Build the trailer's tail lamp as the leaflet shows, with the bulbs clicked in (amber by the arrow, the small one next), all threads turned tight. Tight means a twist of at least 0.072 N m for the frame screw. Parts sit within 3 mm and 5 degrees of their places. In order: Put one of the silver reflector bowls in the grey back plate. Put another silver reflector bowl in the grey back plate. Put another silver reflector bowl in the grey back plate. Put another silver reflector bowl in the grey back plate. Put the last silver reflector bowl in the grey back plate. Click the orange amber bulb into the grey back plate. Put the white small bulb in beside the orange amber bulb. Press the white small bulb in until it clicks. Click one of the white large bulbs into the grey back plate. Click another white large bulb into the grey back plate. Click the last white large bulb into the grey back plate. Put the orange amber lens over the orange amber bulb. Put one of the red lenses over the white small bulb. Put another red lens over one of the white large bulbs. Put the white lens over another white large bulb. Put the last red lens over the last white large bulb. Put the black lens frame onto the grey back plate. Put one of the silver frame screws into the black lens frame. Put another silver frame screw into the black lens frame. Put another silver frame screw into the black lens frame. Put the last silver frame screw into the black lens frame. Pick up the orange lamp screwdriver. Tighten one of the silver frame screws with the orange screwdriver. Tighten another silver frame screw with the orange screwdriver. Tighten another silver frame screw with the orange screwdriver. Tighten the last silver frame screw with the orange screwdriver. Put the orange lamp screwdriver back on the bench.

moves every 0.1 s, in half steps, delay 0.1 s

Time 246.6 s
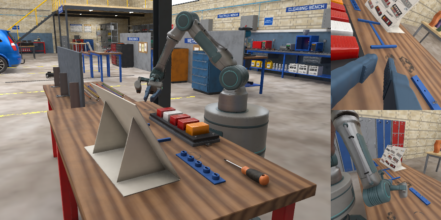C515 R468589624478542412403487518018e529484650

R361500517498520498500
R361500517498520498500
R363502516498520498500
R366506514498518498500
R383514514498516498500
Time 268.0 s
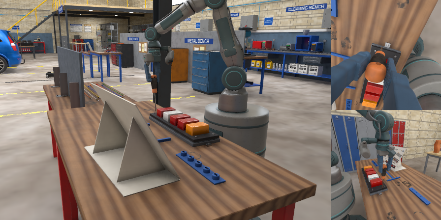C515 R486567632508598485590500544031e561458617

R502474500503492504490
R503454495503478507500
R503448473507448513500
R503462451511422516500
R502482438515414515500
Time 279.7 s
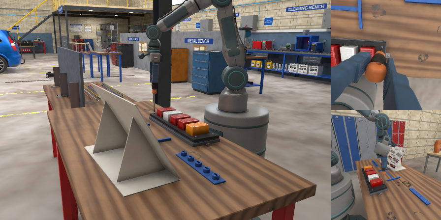C515 R482565619499600499471501596031e566456611

R490494490500398500500
R491496487500380500500
R493498485500378502500
R497496482500378502500
R501496482500378502500
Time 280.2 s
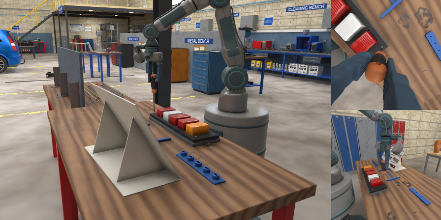C515 R479564616500600499404501529031e564457611

R504496481500378500500
R509498482500378500500
R513498485500376500500
R516498487500376500500
R518496488500376500500
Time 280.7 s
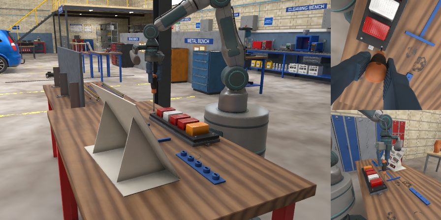C515 R481565612501600500423501437031e564457610

R519496492500378498500
R522496496500378498500
R520498500500378500500
R519496504500376500500
R520496508502376500500
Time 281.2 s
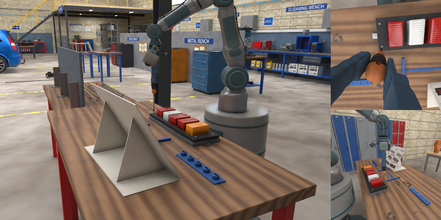C515 R485564611501600500519500402031e568456609

R516498511502376500500
R513498514502378500500
R509498517502378500500
R507496517502380500500
R505496515502394500500
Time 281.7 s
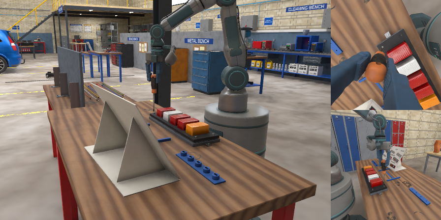C515 R488565614500600501595501470031e571455610

R502496512502412500500
R500498508502440500500
R501498504500462500500
R502498502500482500500
hold
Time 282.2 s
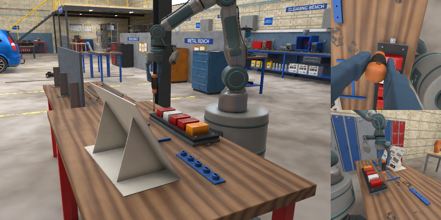C515 R488564617499600501596501529031e572455610

hold
R502496500
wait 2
R502502500
R502506500
R504508499
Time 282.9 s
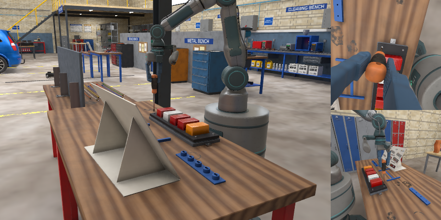C515 R487565617499600501596500530031e571455610

R504508499500502500500
R506506497500522502500
R507502495500548502500
R508500486500582502500
R505500483498610500500
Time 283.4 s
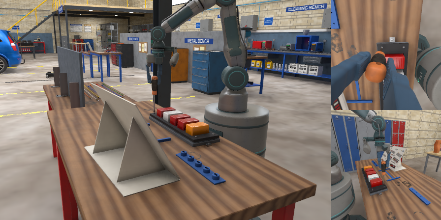C515 R488567616499600502600501508031e571455610

R498500480498624500500
R494500481498626500500
R490500481498626500500
R487500486498626502500
R484500491496626503500
